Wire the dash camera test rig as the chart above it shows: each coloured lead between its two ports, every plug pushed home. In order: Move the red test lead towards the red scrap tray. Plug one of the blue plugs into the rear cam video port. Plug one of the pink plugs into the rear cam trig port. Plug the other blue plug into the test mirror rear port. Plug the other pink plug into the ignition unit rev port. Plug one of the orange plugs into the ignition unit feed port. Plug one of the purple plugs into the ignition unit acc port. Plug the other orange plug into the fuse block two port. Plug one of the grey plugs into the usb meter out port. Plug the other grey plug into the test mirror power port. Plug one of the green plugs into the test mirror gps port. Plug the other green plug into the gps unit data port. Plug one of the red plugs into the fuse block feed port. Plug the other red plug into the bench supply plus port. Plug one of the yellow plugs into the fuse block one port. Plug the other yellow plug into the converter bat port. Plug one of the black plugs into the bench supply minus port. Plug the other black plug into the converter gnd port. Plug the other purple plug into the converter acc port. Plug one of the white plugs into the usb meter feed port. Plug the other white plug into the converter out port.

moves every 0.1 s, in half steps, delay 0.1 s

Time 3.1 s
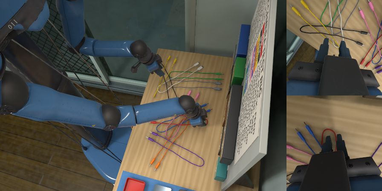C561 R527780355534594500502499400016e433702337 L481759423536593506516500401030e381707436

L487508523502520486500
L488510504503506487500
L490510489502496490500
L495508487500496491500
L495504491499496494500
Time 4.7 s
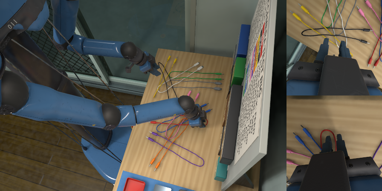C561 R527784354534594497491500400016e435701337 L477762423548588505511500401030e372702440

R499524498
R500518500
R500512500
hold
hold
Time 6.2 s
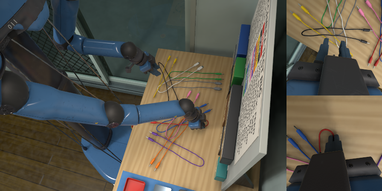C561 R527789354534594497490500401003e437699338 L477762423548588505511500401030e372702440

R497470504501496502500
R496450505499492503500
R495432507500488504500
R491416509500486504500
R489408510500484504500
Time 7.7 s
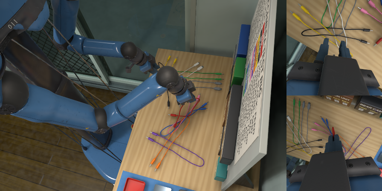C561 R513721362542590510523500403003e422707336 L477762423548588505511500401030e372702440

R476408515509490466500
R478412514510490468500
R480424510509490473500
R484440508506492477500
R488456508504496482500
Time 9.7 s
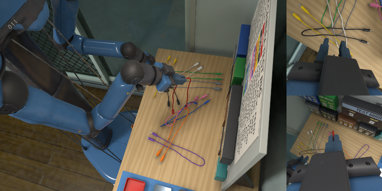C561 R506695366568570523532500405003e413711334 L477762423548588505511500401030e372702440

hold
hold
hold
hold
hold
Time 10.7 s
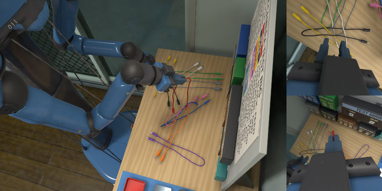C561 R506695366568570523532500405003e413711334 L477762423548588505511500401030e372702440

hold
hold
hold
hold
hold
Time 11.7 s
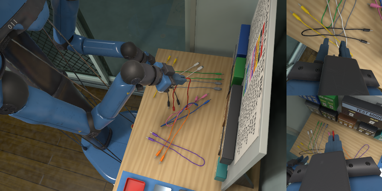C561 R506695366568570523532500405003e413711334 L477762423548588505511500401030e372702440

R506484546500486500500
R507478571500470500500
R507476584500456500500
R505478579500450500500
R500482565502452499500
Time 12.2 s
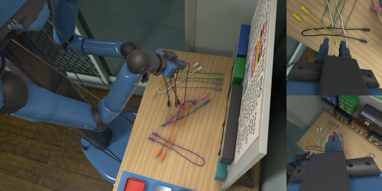C561 R508690384557570542560500420003e423706339 L477762423548588505511500401030e372702440

R498486548502462499500
R499490532500474500500
R499496516500486500500
R498498505
hold
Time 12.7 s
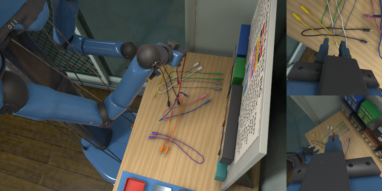C561 R508688392547570554575500434003e428704340 L477762423548588505511500401030e372702440

hold
hold
hold
hold
hold
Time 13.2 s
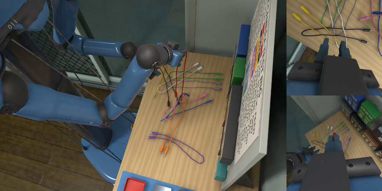C561 R508688392547570554575500434003e428704340 L477762423548588505511500401030e372702440

hold
R480504501
R459512503500498500500
R434518507502494499500
R417522509502488499500
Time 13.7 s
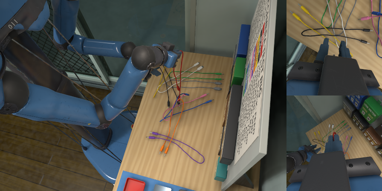C561 R499690393546569555577500436003e421707339 L478762423548588505511500401030e372702440

R410522508501478502500
R412520505501470502500
R425516503500466500500
R440514502500468500500
R455510501498476501500
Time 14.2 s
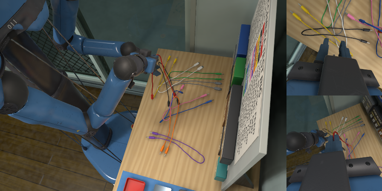C561 R478695394531569565590500457003e408712334 L477762423548588505511500401030e372702440

R469506500500484500500
R483502502501490502500
hold
hold
hold
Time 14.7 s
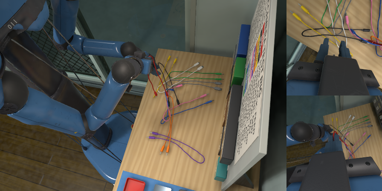C561 R473696394525569567594501465003e407712333 L477762423548588505511500401030e372702440

hold
hold
hold
hold
hold
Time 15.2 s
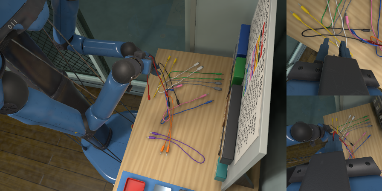C561 R473696394525569567594501465003e407712333 L477762423548588505511500401030e372702440

hold
hold
hold
hold
hold
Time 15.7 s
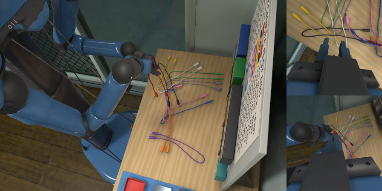C561 R474696394525569567594501465003e407712333 L477762423548588505511500401030e372702440

hold
hold
hold
hold
hold
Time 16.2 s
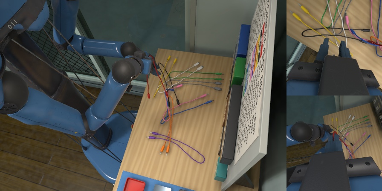C561 R474696394525569567594501465003e407712333 L477762423548588505511500401030e372702440

hold
hold
hold
hold
hold
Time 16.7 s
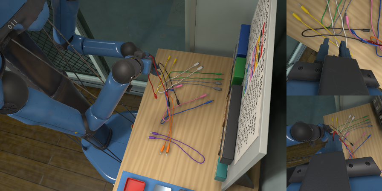C561 R474696394525569567594501465003e407712333 L477762423548588505511500401030e372702440

hold
hold
hold
hold
hold
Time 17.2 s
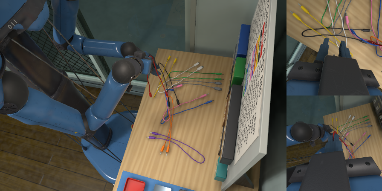C561 R474696394525569567594501465003e407712333 L477762423548588505511500401030e372702440

hold
hold
hold
R517500489500504500500
R537500476499510498500
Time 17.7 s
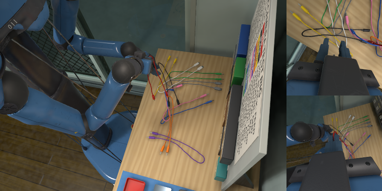C561 R475696393526569567593501464003e408712333 L477762423548588505511500401030e372702440

R559500463499516498500
R573500453500518500500
R577500449498520501500
R574500451497520499500
R562500459499518498500
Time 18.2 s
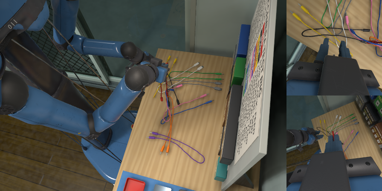C561 R494696381537570561586500449003e416710332 L477762423548588505511500401030e372702440

R548498466500514500500
R535498475500512500500
R523500484500508500500
R512498492
hold
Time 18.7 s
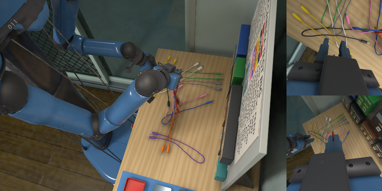C561 R503696375542570558581500441003e420709331 L477762423548588505511500401030e372702440

hold
hold
hold
hold
R498500501
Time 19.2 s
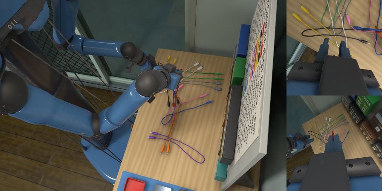C561 R502696375542570558581500441003e420709331 L477762423548588505511500401030e372702440

hold
hold
hold
hold
hold
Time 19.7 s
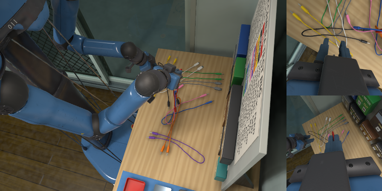C561 R502696375542570558581500441003e419709331 L477762423548588505511500401030e372702440

hold
hold
hold
hold
hold
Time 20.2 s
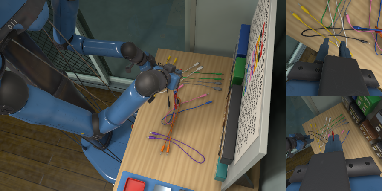C561 R502696375542570558581500441003e419709331 L477762423548588505511500401030e372702440

hold
hold
hold
hold
hold
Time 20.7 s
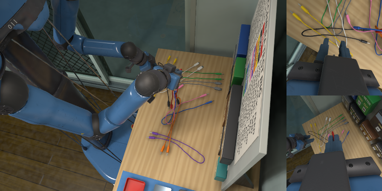C561 R502696375542570558581500441003e419709331 L477762423548588505511500401030e372702440

hold
hold
hold
hold
hold
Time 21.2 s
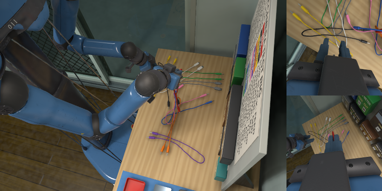C561 R502696375542570558581500441003e419709331 L477762423548588505511500401030e372702440

hold
hold
hold
hold
hold
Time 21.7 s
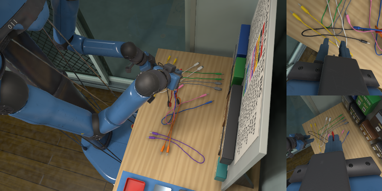C561 R502696375542570558581500441003e419709331 L477762423548588505511500401030e372702440

hold
hold
hold
hold
hold
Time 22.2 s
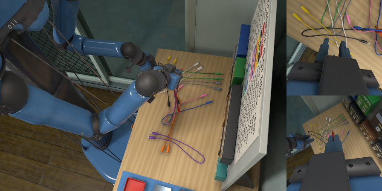C561 R502696375542570558581500441003e419709331 L477762423548588505511500401030e372702440

hold
R484512508495500503500
R467526519488500508500
R451540527483502511500
R437552535481500515500
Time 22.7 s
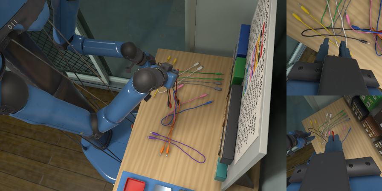C561 R496702379538576552581500441003e416710333 L477762423548588505511500401030e372702440

R431558536482500514500
R429560532485500510500
R431558527490500507500
R434554521496500505500
R445546515
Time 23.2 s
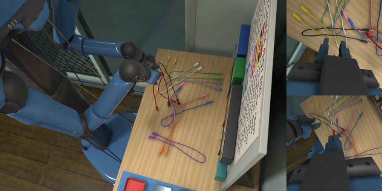C561 R477718387532585542581500441003e400714332 L477762423548588505511500401030e372702440

R457536513
R467526510
R477518507
hold
R498502501
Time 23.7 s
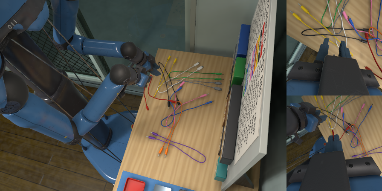C561 R469724390532585543581500441003e392715328 L477762423548588505511500401030e372702440

hold
hold
hold
hold
hold
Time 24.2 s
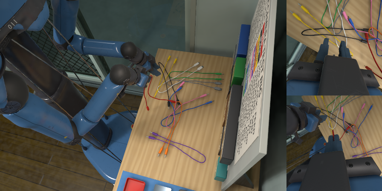C561 R469724390531585543581500441003e392715328 L477762423548588505511500401030e372702440

hold
hold
hold
hold
hold
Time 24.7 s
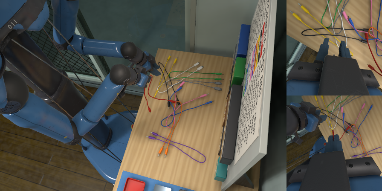C561 R469724390531585543581500441003e392715328 L477762423548588505511500401030e372702440

hold
hold
hold
hold
hold
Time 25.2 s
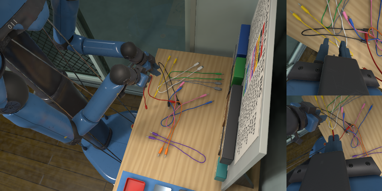C561 R469724390531585543581500441003e392715328 L477762423548588505511500401030e372702440

hold
hold
hold
hold
hold
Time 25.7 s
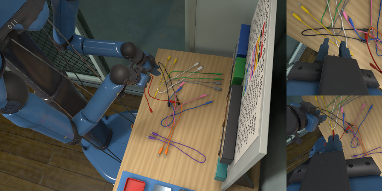C561 R469724390531585543581500441003e392715328 L477762423548588505511500401030e372702440

hold
hold
hold
hold
hold
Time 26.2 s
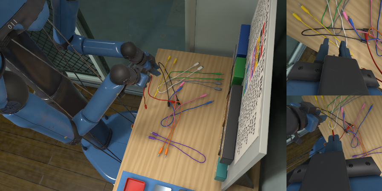C561 R469724390531585543581500441003e392715328 L477762423548588505511500401030e372702440

hold
hold
hold
hold
hold
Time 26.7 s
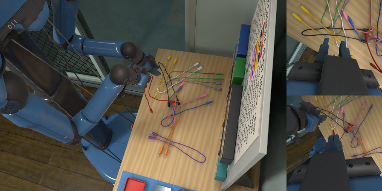C561 R469724390531585543581500441003e392715328 L477762423548588505511500401030e372702440

hold
hold
hold
hold
hold
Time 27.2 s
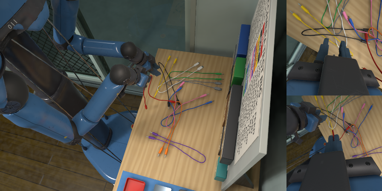C561 R469724390531585543581500441003e392715328 L477762423548588505511500401030e372702440

hold
hold
hold
hold
hold
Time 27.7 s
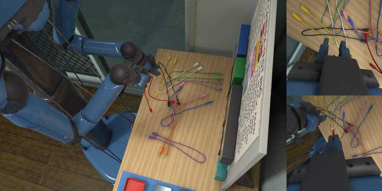C561 R469724390531585543581500441003e392715328 L477762423548588505511500401030e372702440

hold
hold
hold
hold
hold
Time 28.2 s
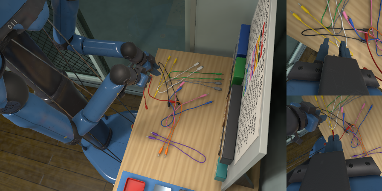C561 R469724390531585543581500441003e392715328 L477762423548588505511500401030e372702440

hold
hold
hold
hold
hold
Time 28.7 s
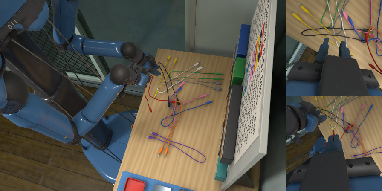C561 R469724390531585543581500441003e392715328 L477762423548588505511500401030e372702440

hold
hold
hold
hold
hold
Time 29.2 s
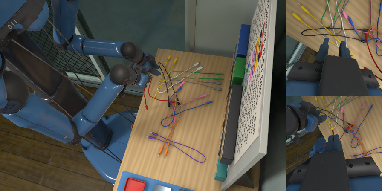C561 R469724390531585543581500441003e392715328 L477762423548588505511500401030e372702440

hold
hold
hold
hold
L504502495500512500489
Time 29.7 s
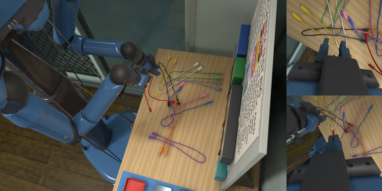C561 R469724390531585543581500441003e392715328 L477762423548588505511500401030e372702440

L509504486501528502500
L517508467501546506500
L522510446501564511500
R500500500 L523512441503576510500
L524512447503582510500
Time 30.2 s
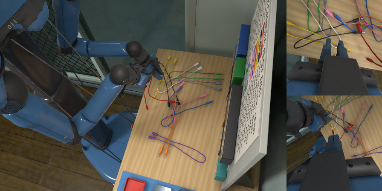C561 R469724390531585543581500441003e392715328 L482764413539591485463500407019e380706434

L522510464504584507500
L519510479503586505500
L518510486502588504500
L519510488503592501500
L518510486503594501500
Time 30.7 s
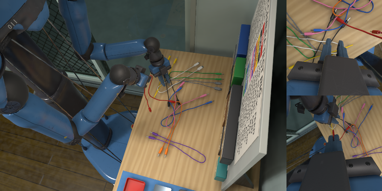C561 R469724390531585543581500441003e392715328 L487767406513593465406500465019e400713429

L519512484504592500500
L519514484504590500500
L516518483503584501500
L510530481502564499500
L504544478502542499500
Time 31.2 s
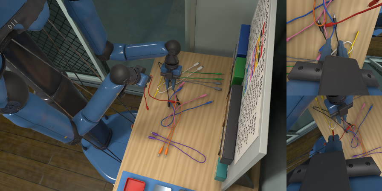C561 R469724390531585543581500441003e392715328 L492773401485594468409500541019e421715428

L499542480502520499500
L496532488
L497518495
hold
hold
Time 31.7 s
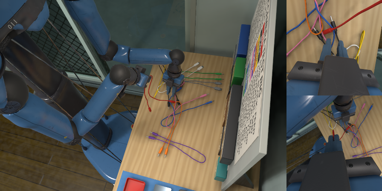C561 R469724390531585543581500441003e392715328 L491780398483594471413499549019e423715427

hold
L500508500
L500518500
L498522501
L498520501499500498500
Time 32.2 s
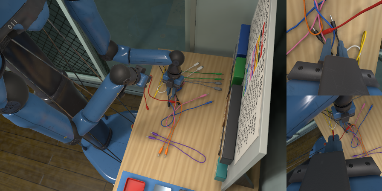C561 R469724390531585543581500441003e392715328 L491784398483594471413500549019e424715427

L498516501
L500510500
L500506500
hold
hold
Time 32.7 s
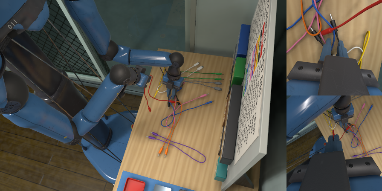C561 R469724390531585543581500441003e392715328 L491786398483594470413500549019e424715427

hold
L500498500500500500481
hold
hold
hold
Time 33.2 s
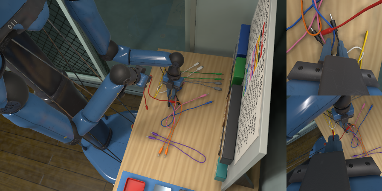C561 R469724390531585543581500441003e392715328 L491786398483594470413500549010e424715427

hold
hold
hold
hold
L490500503500510500500
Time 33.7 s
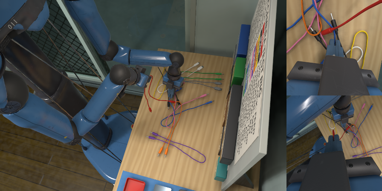C561 R469724390531585543581500441003e392715328 L491786398483594470413500549003e424715427

L480500506500520500500
L472500508498526501500
L472498508498528501500
L479498507500522500500
L484500504500514500500
